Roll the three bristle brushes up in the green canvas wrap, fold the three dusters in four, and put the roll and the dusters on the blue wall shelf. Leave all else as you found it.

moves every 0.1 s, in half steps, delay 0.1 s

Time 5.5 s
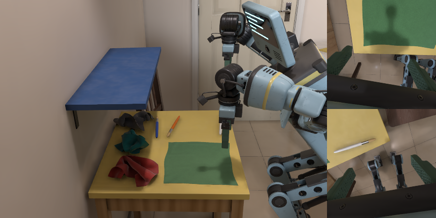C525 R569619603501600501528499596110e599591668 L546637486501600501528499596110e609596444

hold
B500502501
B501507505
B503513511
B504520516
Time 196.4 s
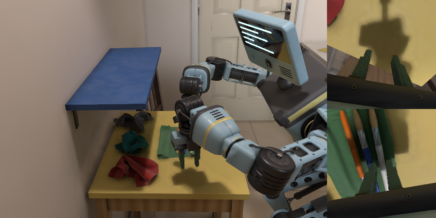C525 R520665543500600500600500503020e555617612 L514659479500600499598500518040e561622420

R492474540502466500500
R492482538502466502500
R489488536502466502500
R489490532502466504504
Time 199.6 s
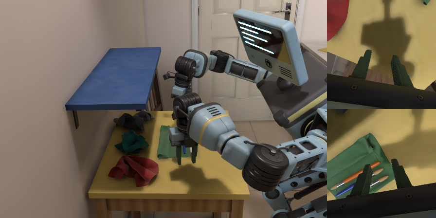C525 R507655573482598501544507589039e562617633 L511658486496600500599504514040e557622426

R488506488494532502500 L483500535500508506500
R490506488492532500500 L485498535500508506500
R490506488492534500500 L483498535500506506500
R490508490494534502500 L483500535500506506500
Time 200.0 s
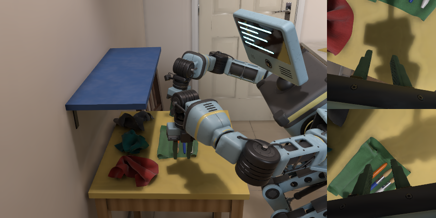C525 R505656570481598501565512576036e560617630 L507658493492600500599508509037e553621432

R490508490494532502497 L485500533500506506497
R492506488494532502497 L485500533500506506500e491490522
R492506488494532502500 L485500533500506506500
R494508490492532502500 L485500531500506506500
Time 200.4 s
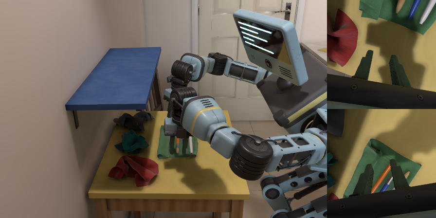C525 R503658568480598502581516557033e559618627 L504658500488599500599512504034e551620437

R494508490492532500500e498496492 L485502531500506506500
R494508488492532500500 L485504531500506504500
R494508488494532500497 L487508531500506504497
R494512488494532500500 L487510531498506504500
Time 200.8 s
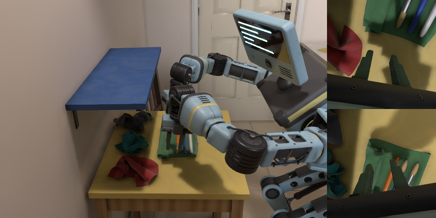C525 R502659566479598501591519538033e559617626 L501658506485599501599515501034e549620441

R492510488492532500500 L485510531498506504500
R494510488492532500500 L485512529500506504500
R496512488494532500500 L487514527500506504500
R496512490494528500500 L489512524500504504500
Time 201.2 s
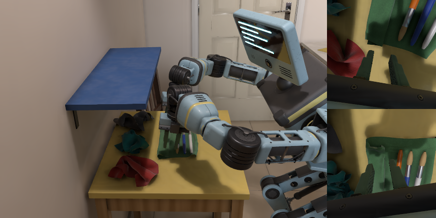C525 R500662563480598502597520511030e557619623 L498661513482598501598518495031e546621448

R496508492494524500500 L491512520500504504497
R498506494496518500500 L493508516
R498504494498512500500 L496506510500502502500
L498502504
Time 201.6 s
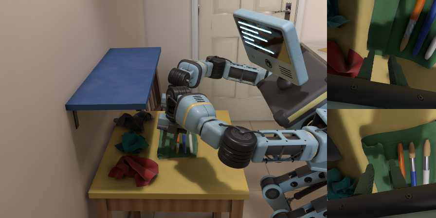C525 R499663562480598502598520494030e557620621 L496663518480598502598520493028e545622451

hold
hold
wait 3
R500506502500500496497 L500506502498500496500
R500512502500500492500 L498512504498500490497
